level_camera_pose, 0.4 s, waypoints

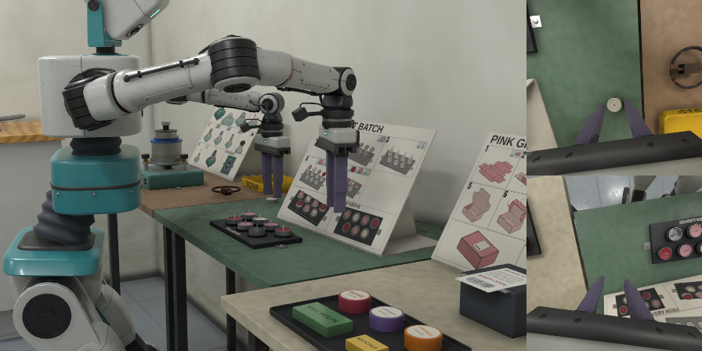R 153 326 1472, 0 100 0, -17 0 99, 46. L 25 411 2022, 0 100 0, -50 0 87, 46. Base. Camera 1242, 0 18 98, 100 1 0
R538581618500600500483500599046 L506603756500600500450500587046 B500500500

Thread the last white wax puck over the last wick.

R538581618500600500484500599046 L506605756500600500450500587030
